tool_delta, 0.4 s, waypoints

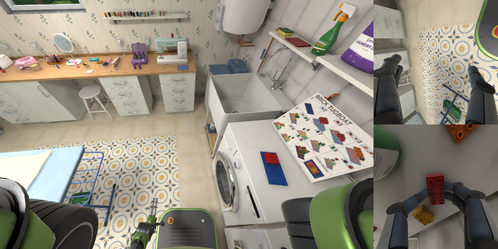R 837 720 -172, -1 100 0, 48 0 88, 25, tips 0 -20 144, 12 22 146, -12 22 146. L -222 1083 97, 0 69 72, 0 72 -69, 126, tips 0 75 145, 12 -74 147, -12 -74 147. Base. Head 0 52. Camera 1595, 0 78 62, 100 0 0

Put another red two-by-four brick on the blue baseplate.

R500500477500500500485t500524488i500477491m500477491 L500500500500500500500 B500500500
